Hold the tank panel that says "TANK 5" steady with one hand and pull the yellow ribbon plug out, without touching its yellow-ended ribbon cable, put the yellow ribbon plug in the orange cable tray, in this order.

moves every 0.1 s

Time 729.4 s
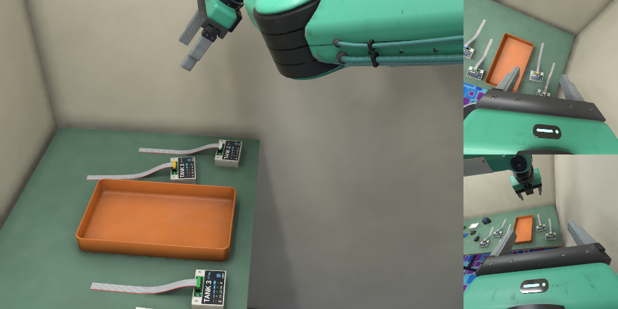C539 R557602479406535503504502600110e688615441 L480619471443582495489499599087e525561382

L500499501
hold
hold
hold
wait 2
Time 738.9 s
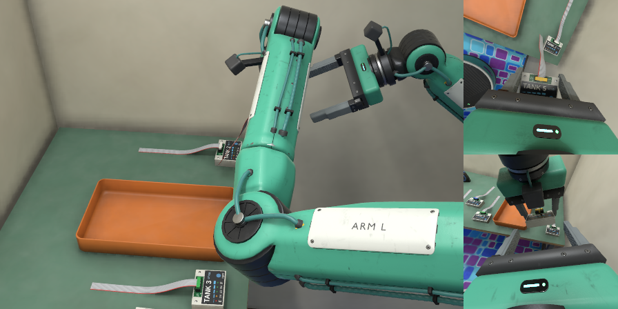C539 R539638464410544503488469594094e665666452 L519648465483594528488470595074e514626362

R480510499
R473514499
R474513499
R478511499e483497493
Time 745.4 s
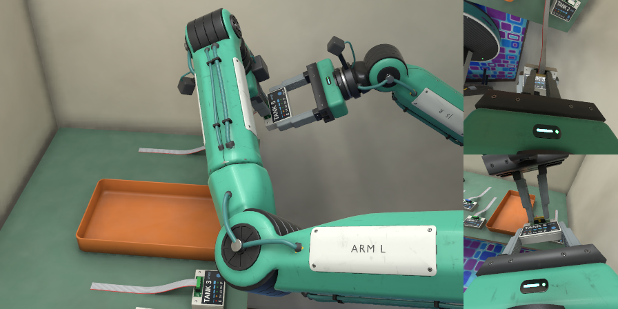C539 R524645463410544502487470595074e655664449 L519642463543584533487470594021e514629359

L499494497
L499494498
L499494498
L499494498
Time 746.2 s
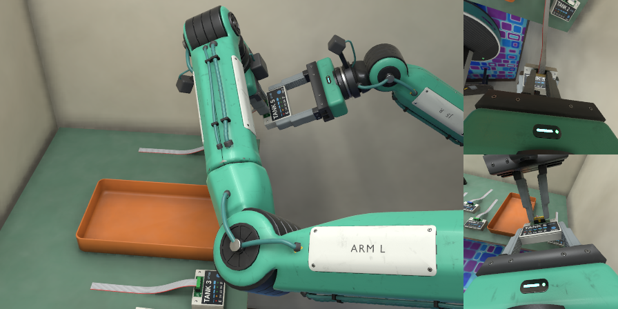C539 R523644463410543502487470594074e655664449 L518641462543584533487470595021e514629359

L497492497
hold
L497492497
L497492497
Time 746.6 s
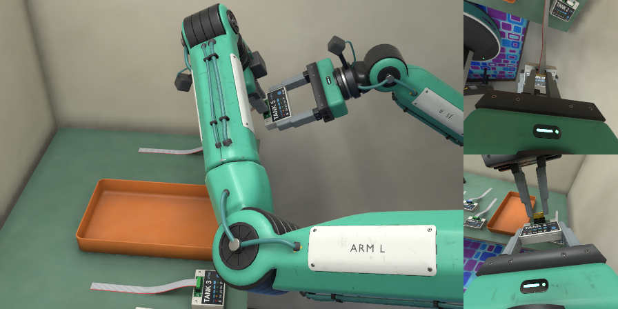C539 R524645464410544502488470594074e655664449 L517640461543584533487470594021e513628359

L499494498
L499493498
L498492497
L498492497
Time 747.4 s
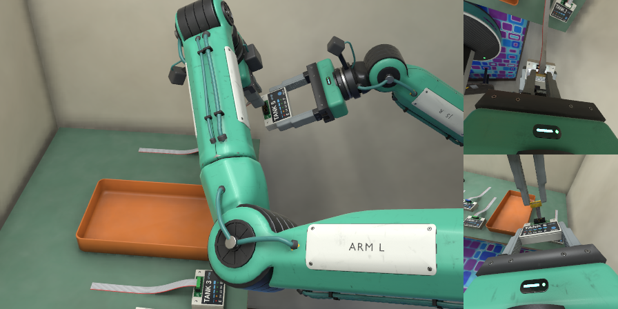C539 R524645464410544502488470595074e655664449 L515636460543584533487470594021e512626359

hold
hold
hold
L498501496499501504500
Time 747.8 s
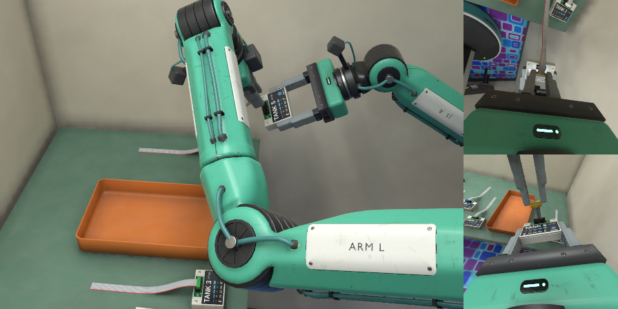C539 R524645464410544502488470595074e655664449 L516636460543584533487470594021e512626359

L495503491498501509500
L491505486497502513500
L488506483496502516500
L486507482495502517500
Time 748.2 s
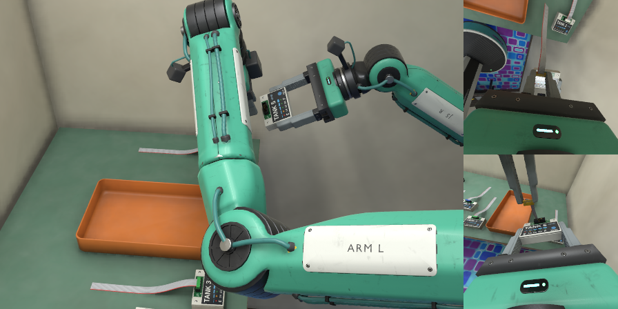C539 R524645464410544502488470595074e655664449 L512638455529592528495472596021e510625355

L484507482495502518500
L482507483495502518500
L479506482495502518500
L477506483495502517500
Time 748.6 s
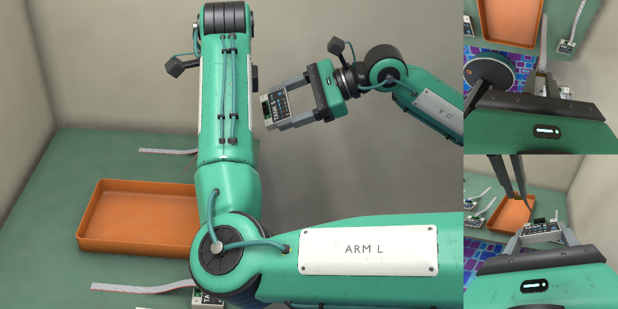C539 R524645464410544502488470595074e655664449 L504642448505598521504479598021e507622350

L475506483495502517500
L474506483496503518500
L473505483496503518500
L474504483495502517500
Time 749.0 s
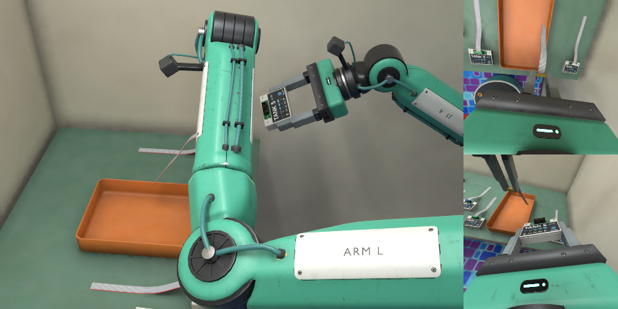C539 R524645464410544502488470595074e655664449 L492645441481597516512487598021e504619344

L474504483495502517500
L474505484495502518500
L475504484496502517500
L480502487497501513500
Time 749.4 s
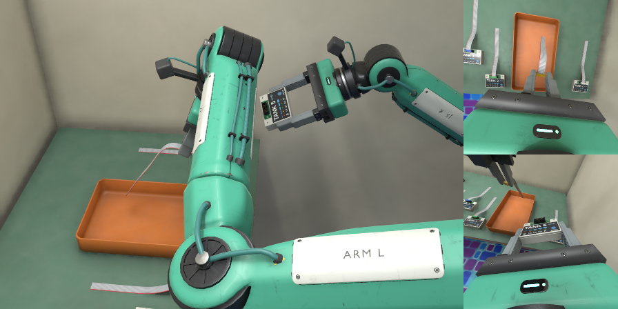C539 R524645464410544502488470595074e655664449 L481647434458590510516497599021e502617338

L487501491498501509500
hold
L499499499499500502500
L501499500
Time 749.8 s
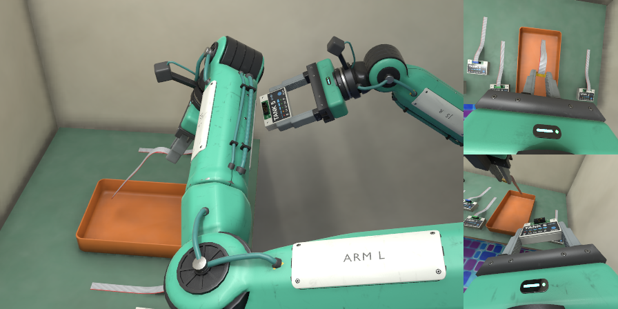C539 R524645464410544502488470594074e655664449 L477647432451587508517500599021e501616336

hold
hold
hold
L505510499
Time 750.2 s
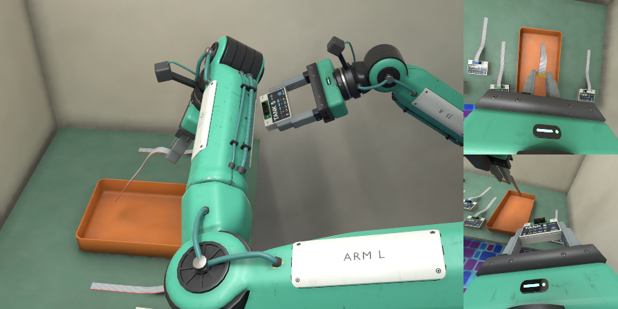C539 R524645464410544502488470594074e655664449 L477648432451587508517501599021e501616336

L509522498
L513534498
L514538498
L516541498501501500500
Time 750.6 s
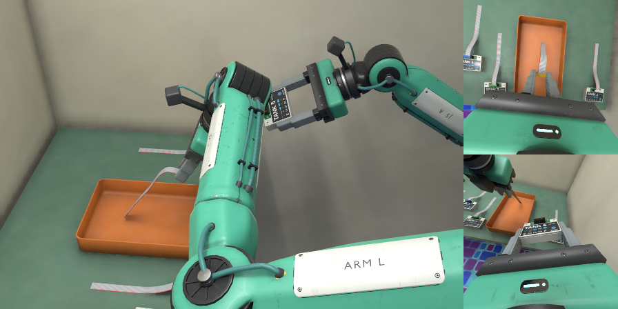C539 R524645464410544502488470595074e655664449 L481660431451587508517501599021e503622335

L516541498
L515541497
L514540497
L512534498
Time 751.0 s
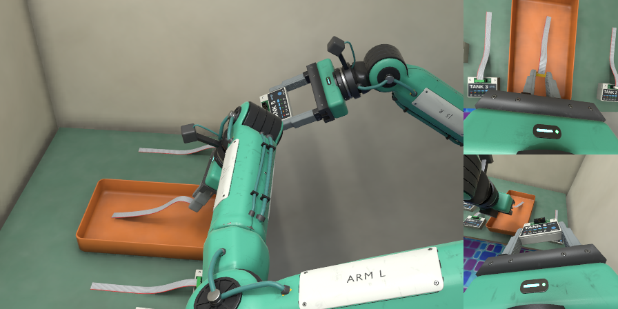C539 R524645464410544502488470594074e655664449 L486678430451587509518500598021e507629333

L510526499
L507520499
L506518499
L505515499
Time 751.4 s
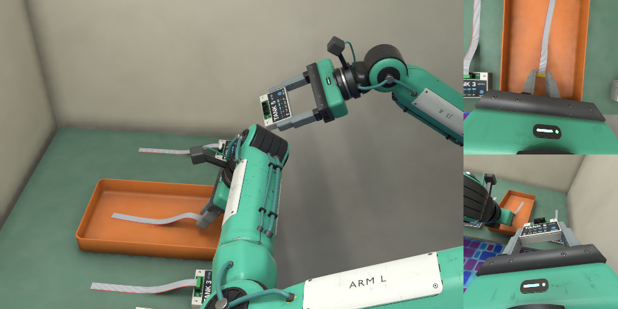C539 R524645464410544502488470595074e655664449 L489688430451587509518500598021e509634333

L505513499
L503507499
L502502500
hold
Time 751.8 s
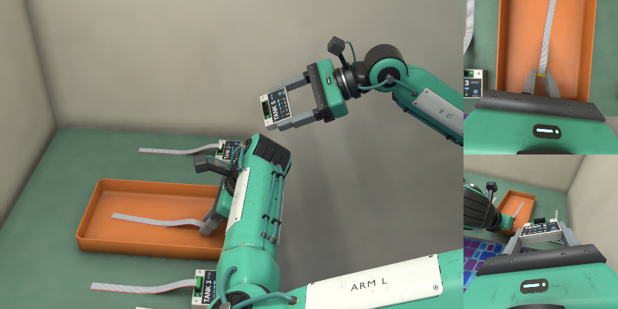C539 R524645463410544502488470594074e655664449 L490692430451587509518500598021e510635333

hold
L501500500500500500523
hold
hold
hold
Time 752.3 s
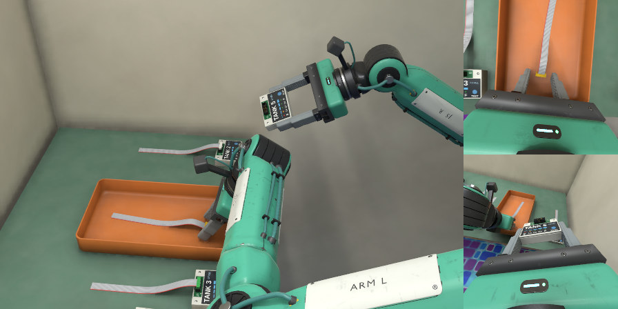C539 R524645464410544502488470595074e655664449 L490692430451587509518500598044e510635333

L503491499
L505479499
L507465500
L509454502500500499500e491483505
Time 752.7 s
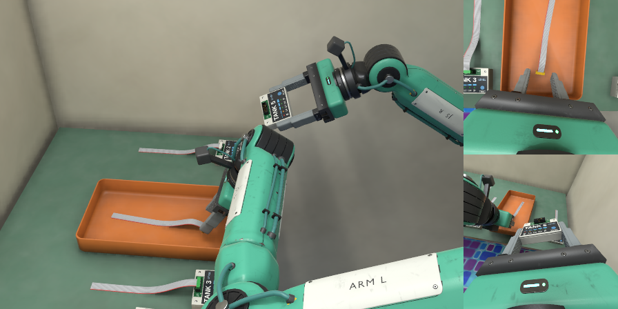C539 R524645464410544502488470594074e655664449 L492685430451587509518500598044e508633332

L510450506501498497540
L512449515504496495540
L514453524506495492535
L514457532508494489500
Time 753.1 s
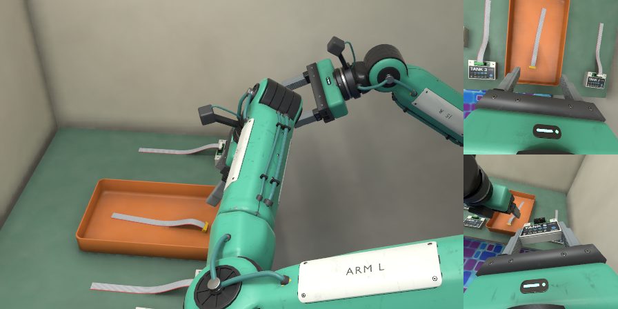C539 R524645464410544502488470594074e655664449 L496665435457589512513494599087e506627338

L515458537509492487500
L515459539510492487500
L516460538510492488500
L519462536509492488500
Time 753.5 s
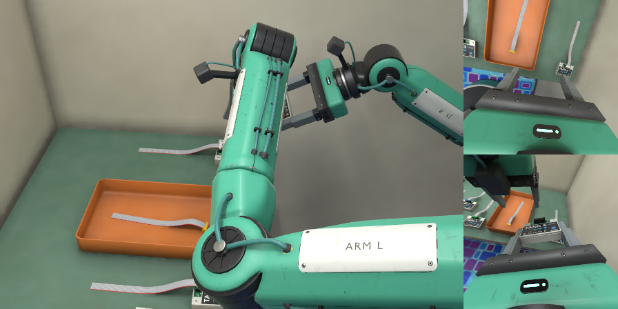C539 R524645464410544502488470595074e655664449 L501650449470594519502481598087e508624351

L526469530508494490500
L537481522507495492500
L540491514505497495500
L535497508503498497500
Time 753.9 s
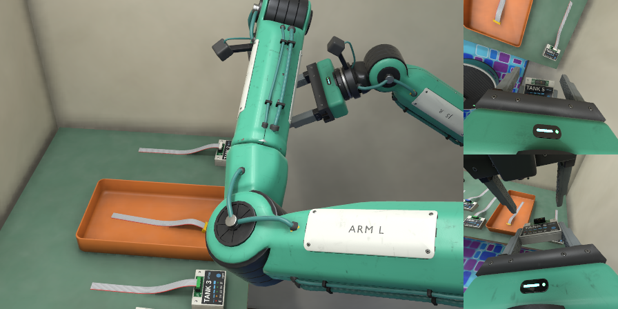C539 R524645464410544502488470595074e655664449 L515640461482594527489470595087e512624361

L523499503
L511500501
L504500500500500499500
hold
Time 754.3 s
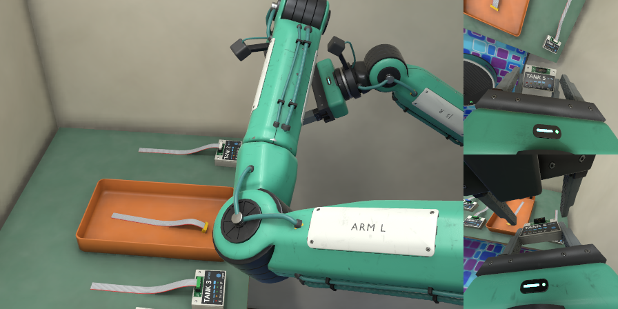C539 R524645464410544502488470595074e655664449 L521640462483594528488470594087e514625363

L501499499
hold
hold
L498508502
L496517505
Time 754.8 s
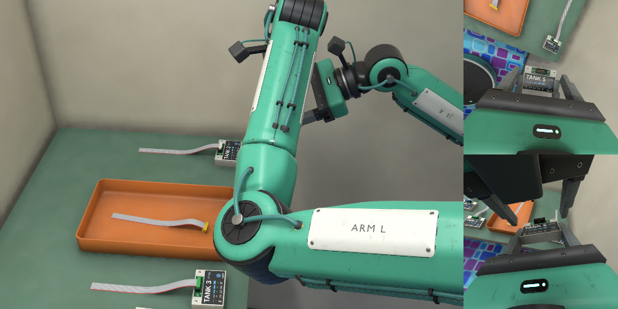C539 R524645464410544502488470595074e655664449 L520641462483594528488470594087e514625363

L497520506
L498516505
L499509502
hold
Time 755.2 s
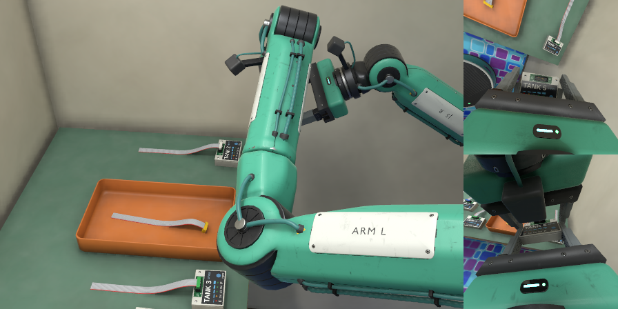C539 R524645464410544502488470595074e655664449 L519648464484595528488470595087e515628363

hold
L501498500500499500460
L501499500500499500460
L502499500500500500460
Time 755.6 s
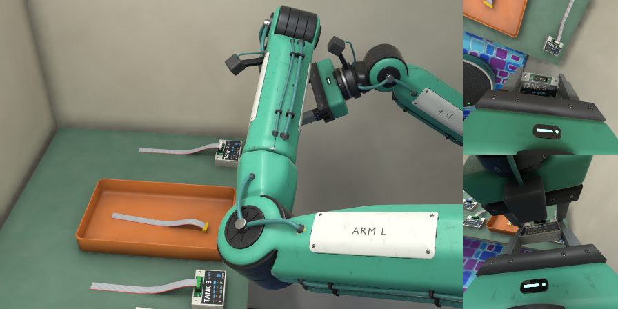C539 R524645464410544502487470594074e655664449 L519648464483595528487470594074e515628363

L502499499500500500490
L501499499500500500490
L501499499500500500490
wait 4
R501499500500500501520
hold
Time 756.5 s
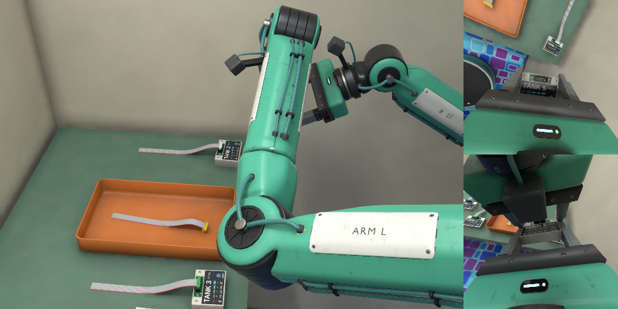C539 R524645464410544502487470594076e655664449 L519648464483595528487470594074e515628363

hold
hold
R506496499500500500516 L494501500499500502500
R515492499 L482506502496500505500
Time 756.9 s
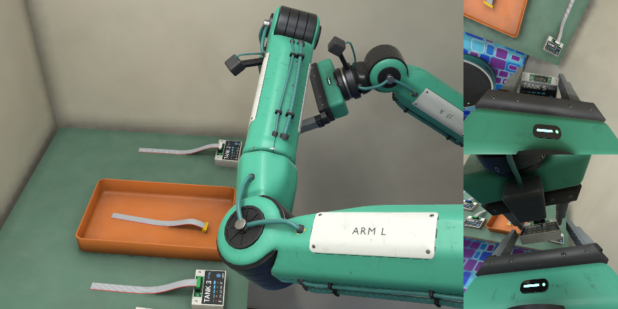C539 R525645464410544502488470595110e656664449 L518648464483595527487470595074e515628363

R524487499 L468512505493499509500
R530485499 L457516507491499512500
R534483499 L449519507489499514500
R535483499 L447520507489499515500
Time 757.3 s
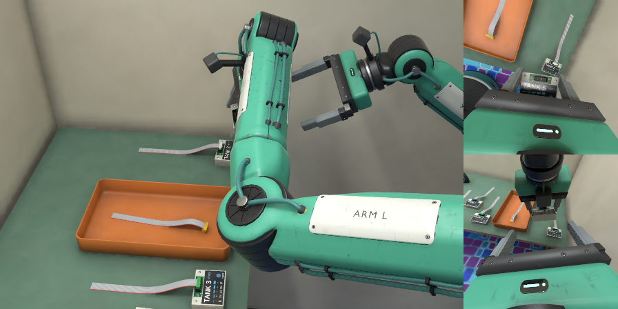C539 R534640463410544502488470595110e663666452 L504654467471594517490479597074e515623368

R531484499 L447520507489499515500
R524487498 L449521507489499514500
R516492498e507501501 L453525506491500513500
R508495499 L461533505493500511500
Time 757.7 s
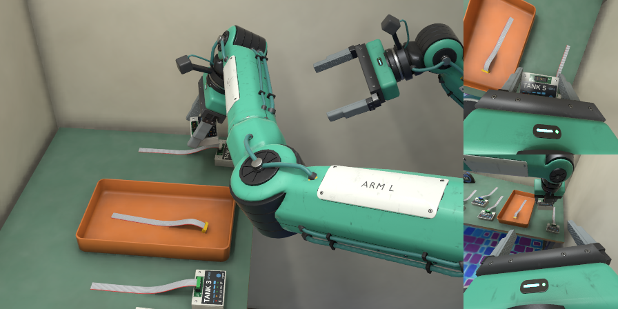C539 R546634463410544502488470595110e669667453 L480665470451587500491495599074e519618378

L471539503495500508500
R500499499501500500500 L480544503496500506500
L488543501498500504500
L496536500
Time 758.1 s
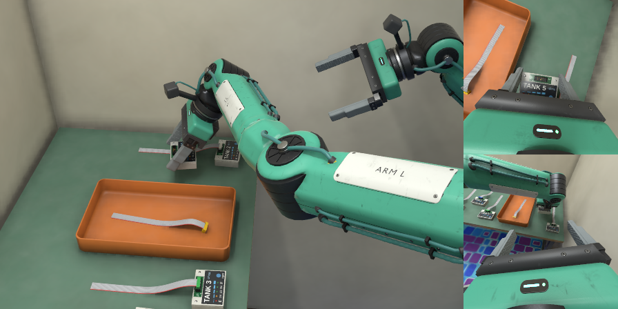C539 R546634463410544503488469594110e670667453 L470681472444583495491500600074e529620387

L500526499500500501500
L502518499
L502510499
L502504498
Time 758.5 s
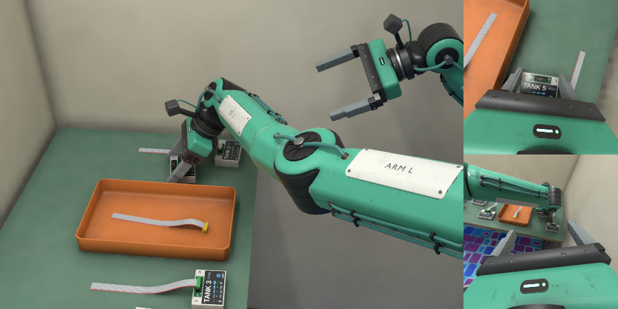C539 R546634463410544503488469594110e670667453 L469692472443582494490500600074e535622391

hold
hold
hold
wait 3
L501497497
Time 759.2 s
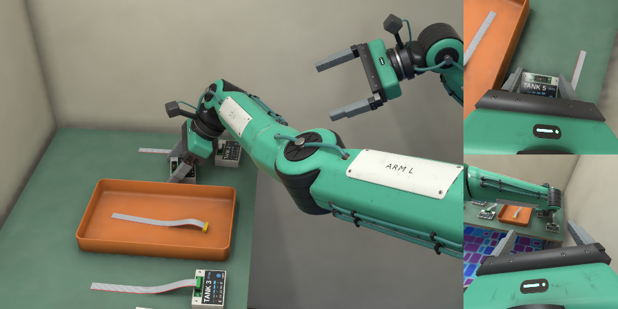C539 R546634463410544503488469594110e670667453 L469692472443582494490500600074e535622391

hold
L501498498
hold
L502498499500500500513
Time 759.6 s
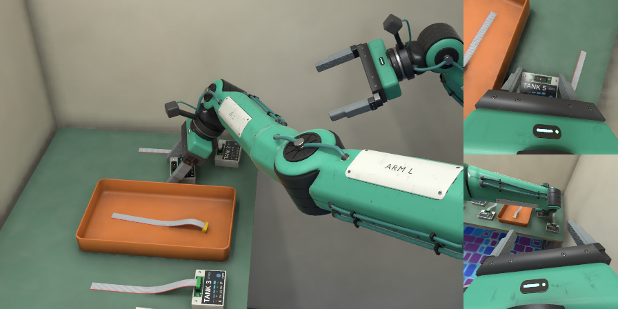C539 R546634463410544503488469594110e670667453 L469692472443582494490500600074e535622391

hold
hold
hold
L502497498
L507489498
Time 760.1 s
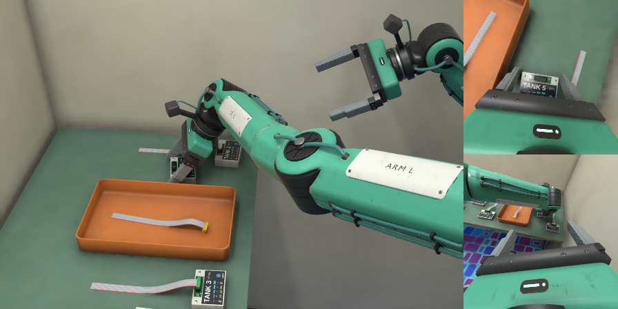C539 R546634463410544503488469594110e670667453 L469692472443582494490500600087e535622391

L512478499
L517466499
L519458500500500500518
L515454500
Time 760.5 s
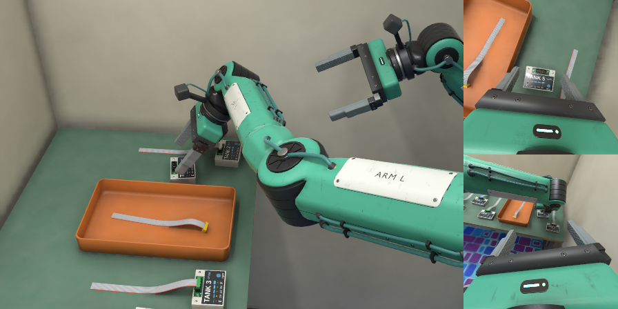C539 R546634463410544503488469594110e670667453 L475680472443582495491500600100e527622385

L509453500e488481497
L505462500
L503473499
L502486499
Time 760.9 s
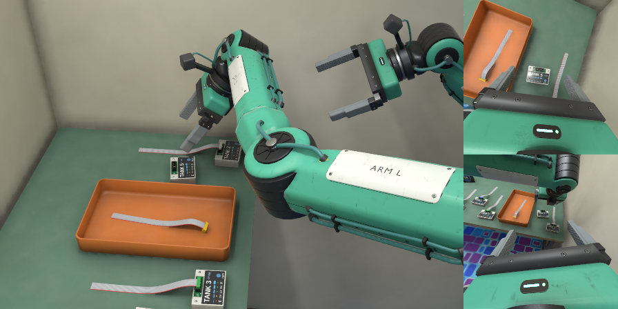C539 R546634463410544503488469594110e670667453 L478666473443582495491500600105e523616383

hold
hold
hold
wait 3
L500500500
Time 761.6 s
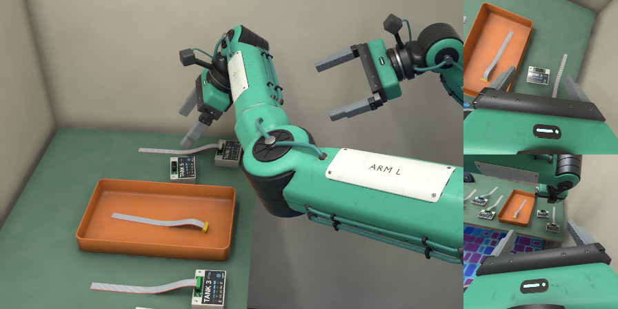C539 R546634463410544503488469594110e670667453 L478664472443582494491500600105e523615383

hold
L501499499
hold
hold
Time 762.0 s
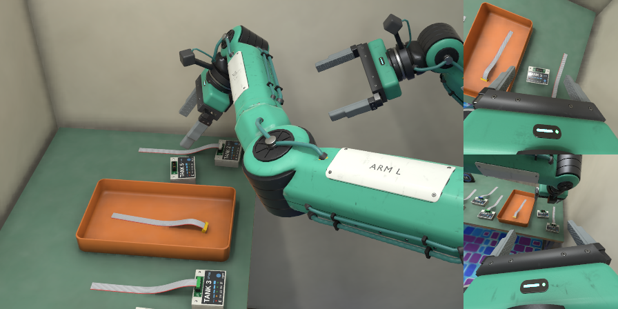C539 R546634463410544503488469594110e670667453 L478664473443582494491500600105e523615383

hold
hold
hold
hold
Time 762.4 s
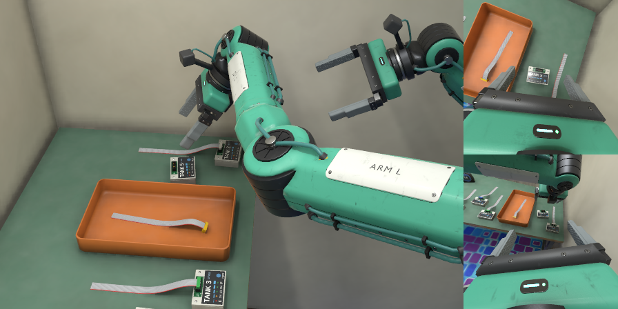C539 R546634463410544503488469594110e670667453 L478664473443582494491500600105e523615383

hold
hold
hold
hold
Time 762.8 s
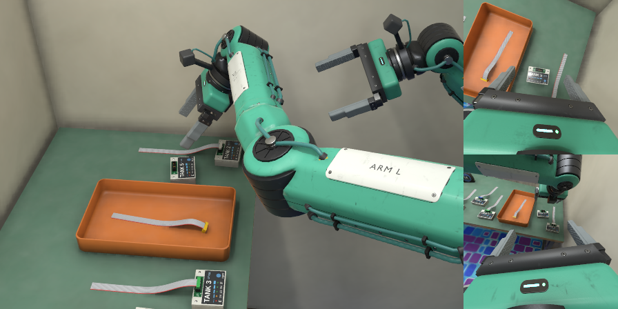C539 R546634463410544503488469594110e670667453 L478664473443582494491500600105e523615383

done
